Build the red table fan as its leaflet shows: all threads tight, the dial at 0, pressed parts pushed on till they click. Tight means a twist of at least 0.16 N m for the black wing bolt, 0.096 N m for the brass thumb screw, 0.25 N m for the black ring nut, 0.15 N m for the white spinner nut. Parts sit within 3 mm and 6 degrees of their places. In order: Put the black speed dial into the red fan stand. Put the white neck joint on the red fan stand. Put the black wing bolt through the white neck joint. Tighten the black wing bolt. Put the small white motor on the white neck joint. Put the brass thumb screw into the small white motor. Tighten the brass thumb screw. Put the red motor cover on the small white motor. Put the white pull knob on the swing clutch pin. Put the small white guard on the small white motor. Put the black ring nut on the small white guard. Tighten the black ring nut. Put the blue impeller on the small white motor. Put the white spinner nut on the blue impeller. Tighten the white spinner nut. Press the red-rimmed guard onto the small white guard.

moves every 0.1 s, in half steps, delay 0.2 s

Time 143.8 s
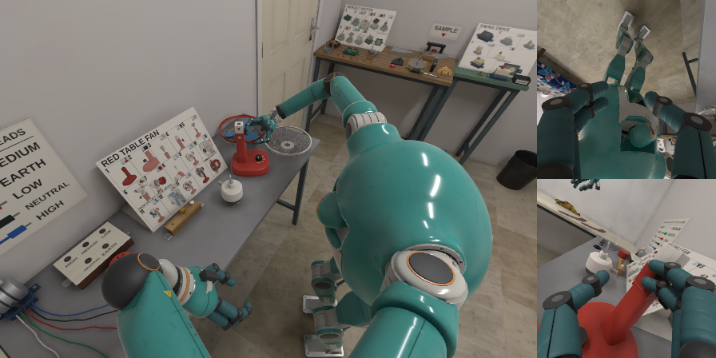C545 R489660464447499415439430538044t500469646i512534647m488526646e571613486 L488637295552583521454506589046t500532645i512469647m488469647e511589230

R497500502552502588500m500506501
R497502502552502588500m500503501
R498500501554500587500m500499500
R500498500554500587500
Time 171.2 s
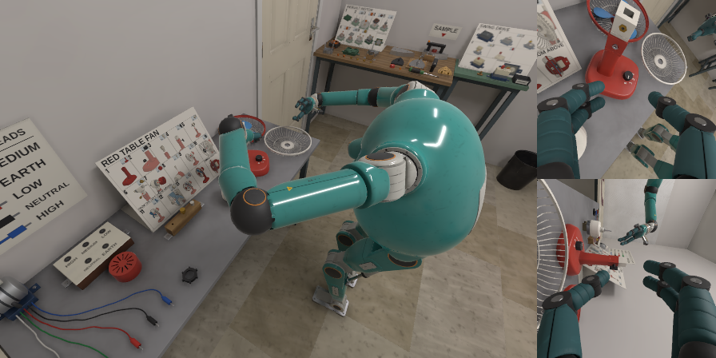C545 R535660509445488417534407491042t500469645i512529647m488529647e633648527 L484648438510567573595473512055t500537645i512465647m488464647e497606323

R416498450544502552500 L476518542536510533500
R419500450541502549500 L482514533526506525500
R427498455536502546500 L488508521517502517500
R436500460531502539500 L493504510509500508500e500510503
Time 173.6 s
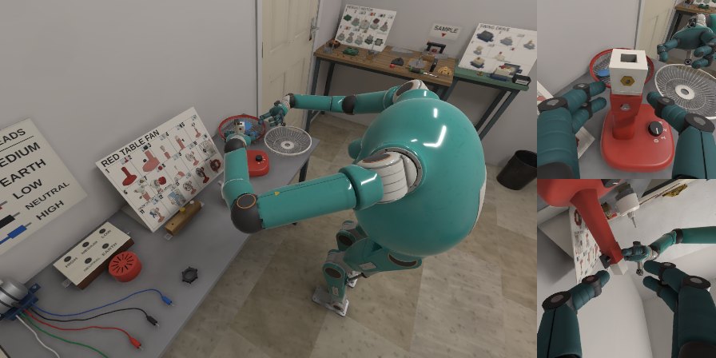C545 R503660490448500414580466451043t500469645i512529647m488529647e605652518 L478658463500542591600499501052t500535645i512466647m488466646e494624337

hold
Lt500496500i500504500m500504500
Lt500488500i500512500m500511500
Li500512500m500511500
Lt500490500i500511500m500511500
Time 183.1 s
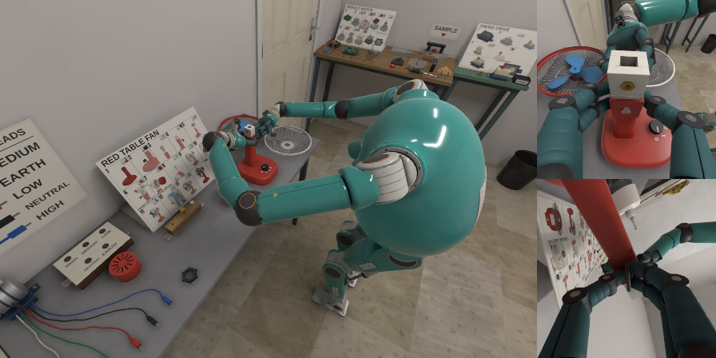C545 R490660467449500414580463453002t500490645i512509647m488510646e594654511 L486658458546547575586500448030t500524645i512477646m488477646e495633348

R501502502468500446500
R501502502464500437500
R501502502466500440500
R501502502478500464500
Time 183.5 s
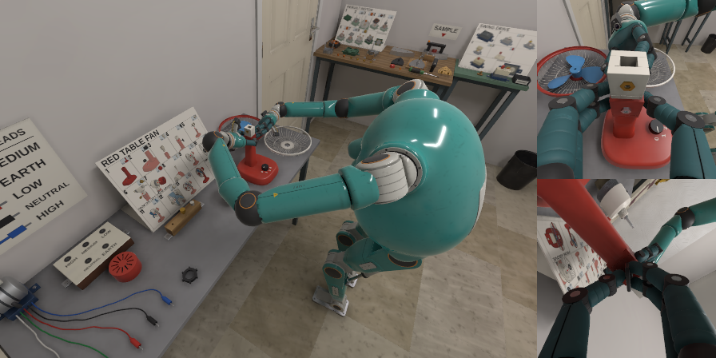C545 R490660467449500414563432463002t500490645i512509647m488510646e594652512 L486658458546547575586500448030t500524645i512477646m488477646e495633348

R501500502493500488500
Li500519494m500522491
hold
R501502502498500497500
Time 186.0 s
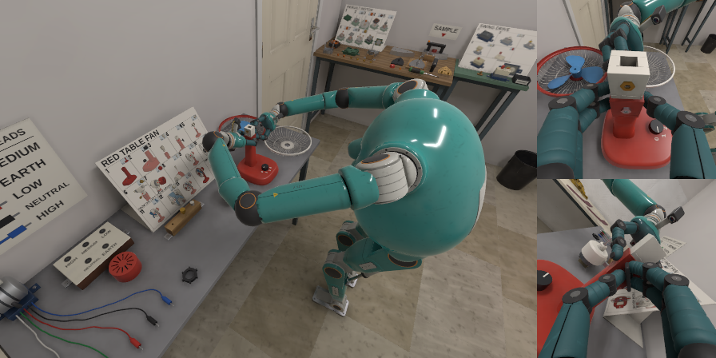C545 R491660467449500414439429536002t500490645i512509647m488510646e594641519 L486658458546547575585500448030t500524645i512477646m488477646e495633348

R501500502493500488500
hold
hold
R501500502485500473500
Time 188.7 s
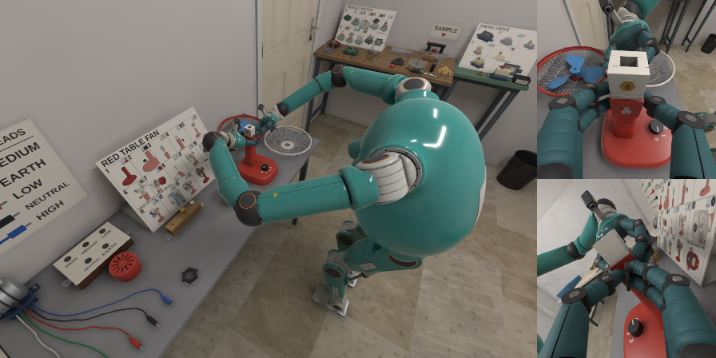C545 R491659467449500414429556542007t500488646i512511647m488512647e584619520 L486658458546547575585500448030t500524645i512477646m488477646e494633348

R500500500t500484500i500514500m500514500
Rt500484500i500516500m500516500e495492496
Rm500512500
R500498500504500505500
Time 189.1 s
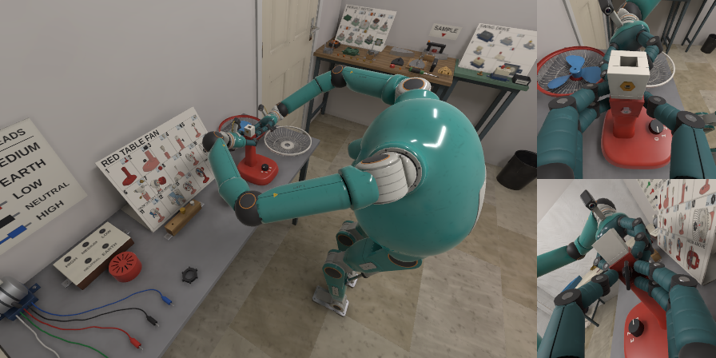C545 R491659467449500414429556542036t500472646i512525647m488525647e583618519 L486658458546547575585500448030t500524645i512477646m488477646e494633348

R500500500523500538500
R500500500542500574500
R501504502550500588500
R501502502552500591500
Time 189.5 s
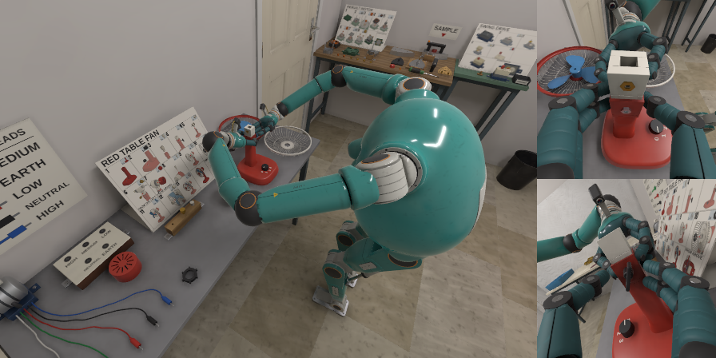C545 R491659467449500414415517550043t500469646i512529647m488529647e584620520 L486658458546547575585500448030t500524645i512477646m488477646e494633348

R498502501554500590500
R498502501552502588500
R498502501551500589500e508518501
R500502500551500589500
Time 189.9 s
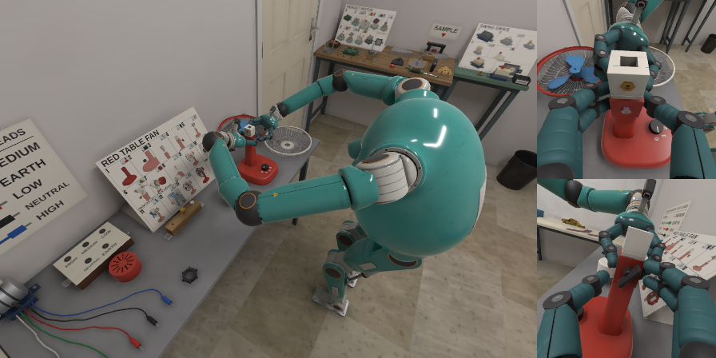C545 R491660467449500414430442541043t500469646i512529647m488529647e587625521 L486658458546547575585500448030t500524645i512477646m488477646e494633348

R498500501551500589500
R498500501551500589500
R498500501551500589500
R498502501552502588500
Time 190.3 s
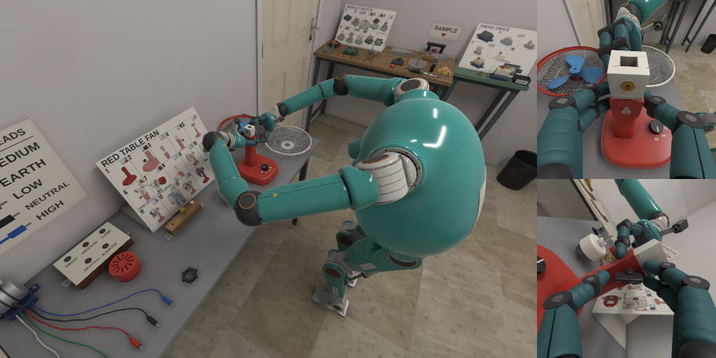C545 R491660467449500414478403513043t500469646i512529647m488529647e589630521 L486658458546547575585500448030t500524645i512477646m488477646e494633348

R498500501552502588500
R498498501551500589500e505518494
R498498501551500589500
R498498501548500582500
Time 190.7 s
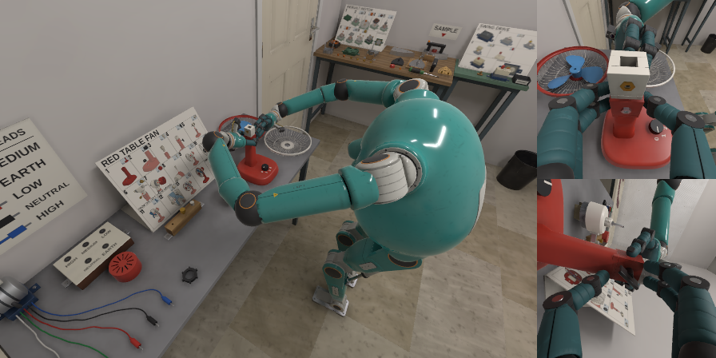C545 R490660467449500414550419470043t500469646i512529647m488529647e591635520 L486658458546547575585500448030t500524645i512477646m488477646e494633348

R500502500530500550500
hold
hold
R498500501500500500500
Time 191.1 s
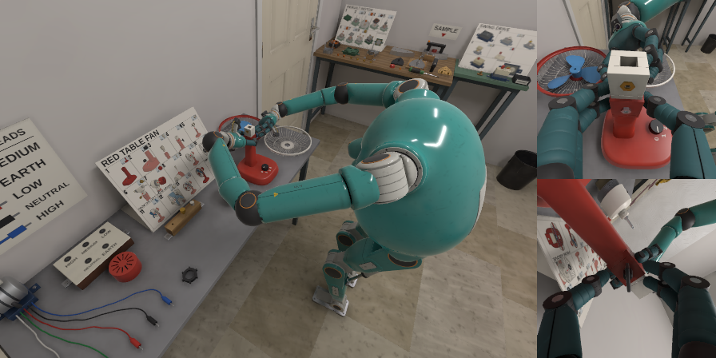C545 R490660467449500414572444458043t500469646i512529647m488529647e592638519 L486658458546547575585500448030t500524645i512477646m488477646e495633348

hold
hold
R501500502
Rt500505500i500495500m500495500
R500500503i500494500
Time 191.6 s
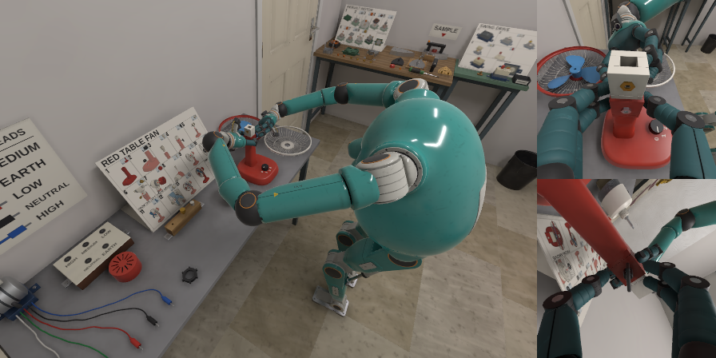C545 R490660467449500414572445458043t500469646i512529647m488529647e592638519 L486658458546547575585500448030t500524645i512477646m488477646e495633348

Rt500505500i500494500m500495500
Rt500505500i500494500m500495500
Rt500505500i500494500m500495500 Li500518495m500523490
Rt500505500i500494500m500495500
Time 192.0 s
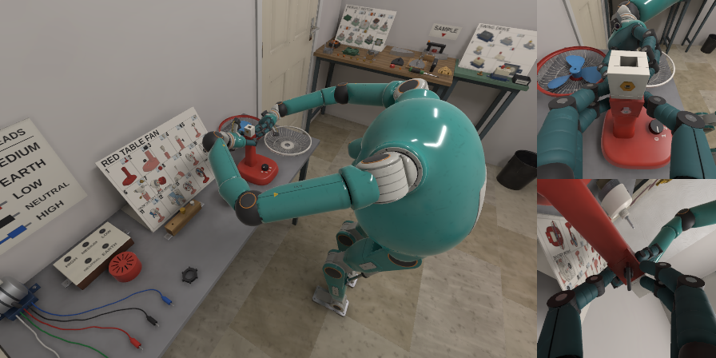C545 R490660468449500414572444458031t500475646i512523647m488524647e592638519 L486658458546547575585500448030t500524645i512477646m488477646e495633348

Rt500505500i500494500m500495500
Rt500505500i500494500m500495500
Rt500505500i500494500m500495500
Rt500505500i500494500m500494500
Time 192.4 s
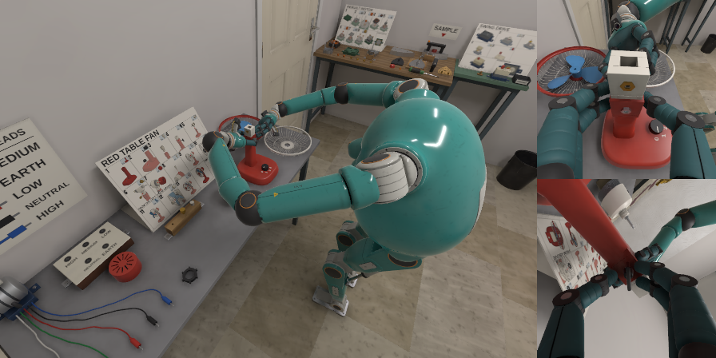C545 R490660468449500414572444458018t500481646i512516647m488518647e592638519 L486658458546547575585500448030t500524645i512477646m488477646e495633348

Rt500505500i500494500m500494500
Rt500505500i500494500m500494500
Rt500505500i500499499m500494500
Rt500503500m500499500
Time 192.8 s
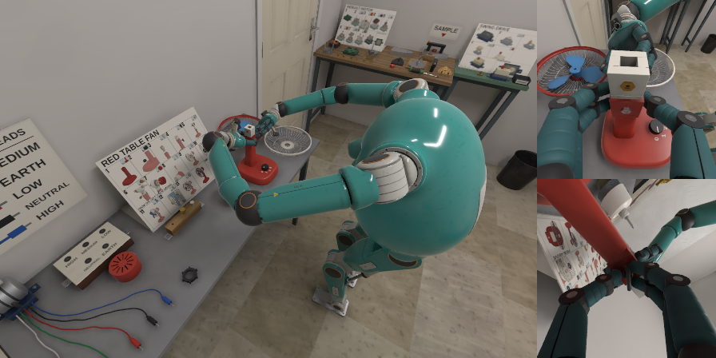C545 R490660468449500414572444458007t500487646i512511648m488512647e592638519 L486658458546547575585500448030t500524645i512477646m488477646e495633348

Rt500509496i500490496m500492497
Rt500518490i500482492m500485492
Rt500525485i500476489m500478489
Ri500478489
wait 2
R501502502483500470500
R501502502466500440500
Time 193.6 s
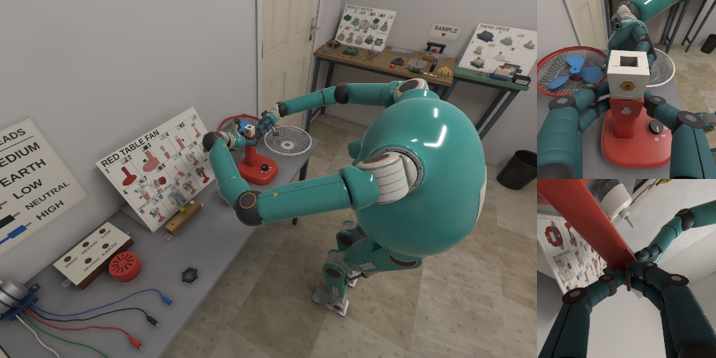C545 R490660467449500414570442459002t500490645i512509647m488510647e592638519 L486658458546547575585500448030t500524645i512477646m488477646e495633348

R501502502460500432500
R501502502463500436500
R501502502478500459500
R501502502492500486500
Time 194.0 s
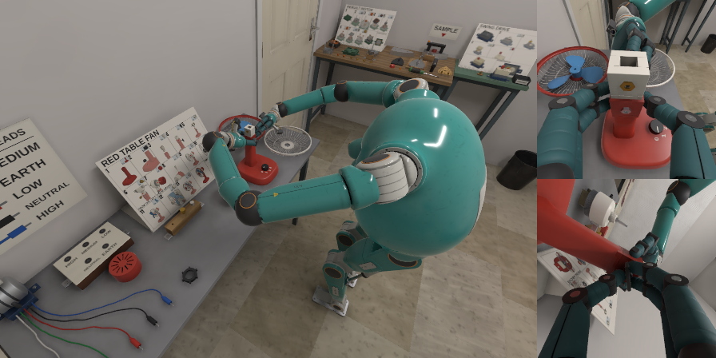C545 R490660467449500414537410478002t500490645i512509647m488510647e591635520 L486658458546547575585500448030t500524645i512477646m488477646e495633348

hold
hold
R501502502483500470500
R503502500466500440500
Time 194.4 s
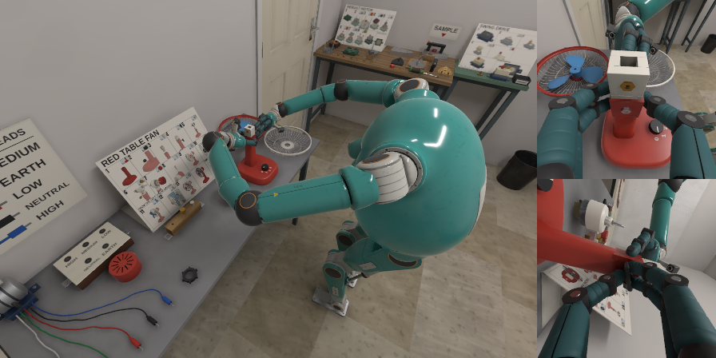C545 R491660467449500414531407482002t500490645i512509647m488510647e591634520 L486658458546547575585500448030t500524645i512477646m488477646e495633348

R503502500462500431500
R503502500463500436500i500481491m500477488
R501502502476500458500
hold
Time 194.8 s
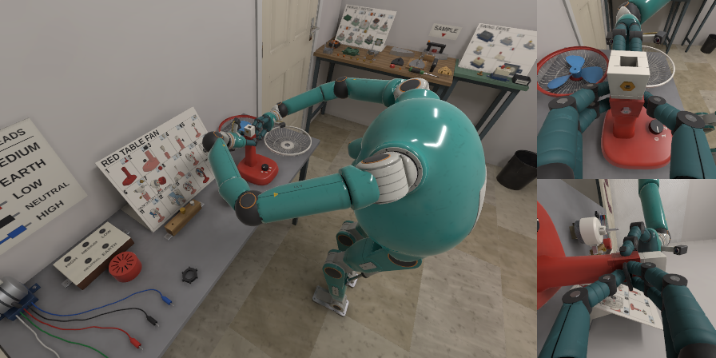C545 R491660467449500414486401508002t500490645i512507646m488512647e590631520 L486658458546547575585500448030t500524645i512477646m488477646e495633348

Rm500474487
hold
R501502502496498495500
R501502502487498479500e493488500
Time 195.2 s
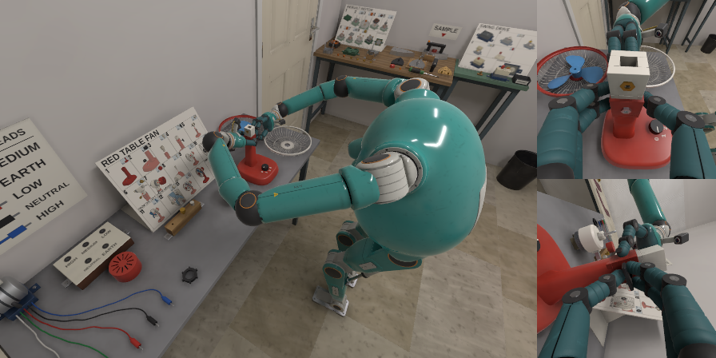C545 R491660467449500414480403512002t500490645i512507646m488513647e590630521 L486658458546547575585500448030t500524645i512477646m488477646e495633348

R502502499480500463500i500483492
R500502500484500472500
R501502502
Ri500485493m500472486
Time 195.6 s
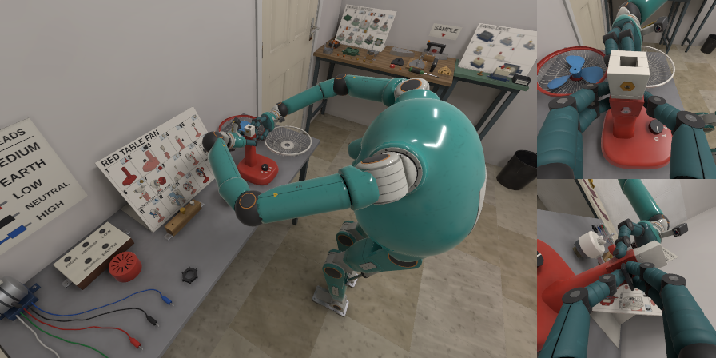C545 R491660467449500414464409522002t500490645i512506646m488514647e589628521 L486658458546547575585500448030t500524645i512477646m488477646e494633348

hold
R500502500502500499500t500518490i500489494m500478490 Lt500481493i500514497m500518493
R500502500507500510500t500506497i500496498m500492497 Lt500493498i500505499m500506498
R498502501513500521500t500499500i500501500m500501500 Lt500501500i500499500m500499500
R498502501515500527500t500498500i500502500m500502500 Lt500502500i500498500m500498500
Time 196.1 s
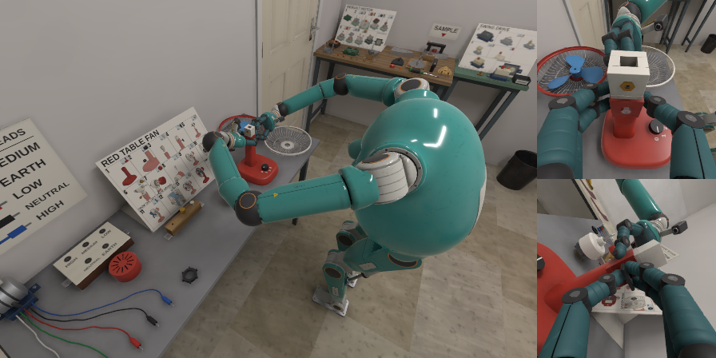C545 R491660467449500414469407518004t500489645i512507647m488514648e589628521 L486658458546547575585500448031t500524645i512476647m488476646e494633348

R500502500515500527500t500497500i500502500m500504500 Lt500503500i500497500m500497500
R500502500509500516500t500496500i500503499m500505500 Lt500504500i500496500m500496500
Rt500488500i500514498m500510499 Lt500511500i500490500m500490500
Rt500482500i500522498m500516499
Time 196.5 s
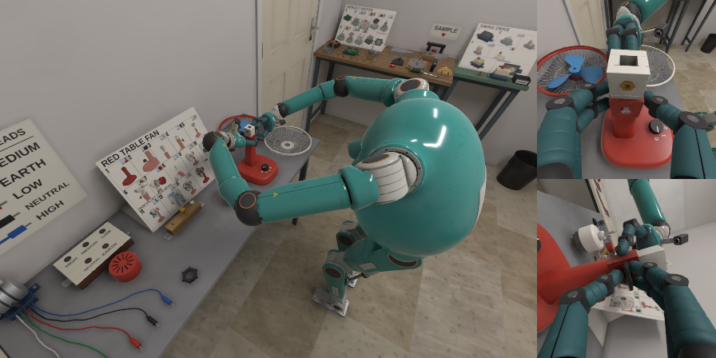C545 R491660467449500414483402510011t500486645i512511647m488517648e590630521 L487658458546548575585500448038t500527645i512473647m488473646e494633348

Ri500521499m500512499
Ri500511501m500507500
Ri500503501
hold
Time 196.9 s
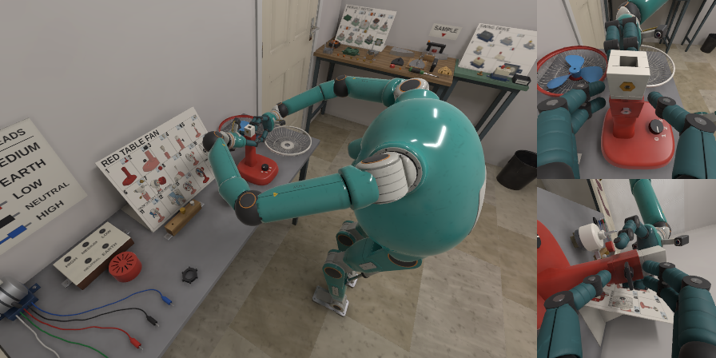C545 R491660467449500414483402510046t500468645i512531647m488531647e590630521 L487658458546548575585500448056t500537645i512464647m488464646e494633348

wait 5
R523496528496498498500 L484484472498498501500
R549490556490498493500t500495500i500504500m500504500 L469466441497496500500t500504500i500496500m500495500e497470452
R570480565481496487500t500487500i500513500m500512500 L468462422496490501500t500513500i500487500m500487500e501462430
R581472557470494483500t500479500i500520500m500520500 L473470413493482500500t500520500i500479500m500479500e510462413
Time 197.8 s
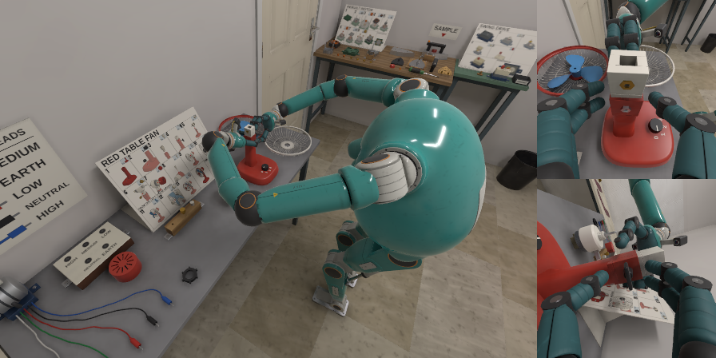C545 R494659472449499414481403512046t500468645i512531647m488531647e594629524 L484655454545548575586500449056t500537645i512464647m488464646e494630343

R588464549461494477500t500482500i500518500m500518500 L477484398488472501500t500522501i500477500m500477501
R591460542457492475500t500489500 L481500387485464503500m500484500
R579466534462492478500 L485524382481458504500t500509500
R561472525468494484500 L487540381480456503500
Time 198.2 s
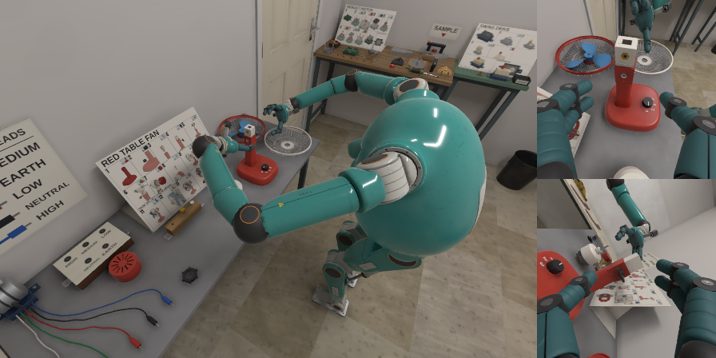C545 R513652483451485414466412534084t500448645i512550647m488550647e610626531 L478651433531554578594498465100t500559646i512442647m488442647e499620320

R536484516480496490500 L490558388482458503500
R519492509489498495500 L491568400484464502500
R508496504 L491566420487470502500
L492556439490478503500
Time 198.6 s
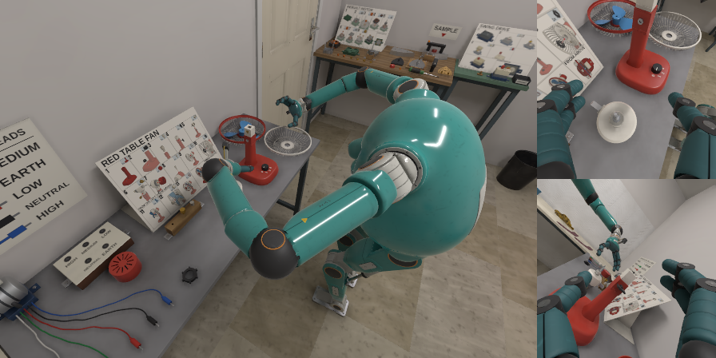C545 R525646488452473417456426550089t500446646i512553647m488553647e618625533 L474663406501567574600498500110t500564646i512438647m488437647e511607300

L496540461493486500500
L499526478496492501500
L498512491
hold
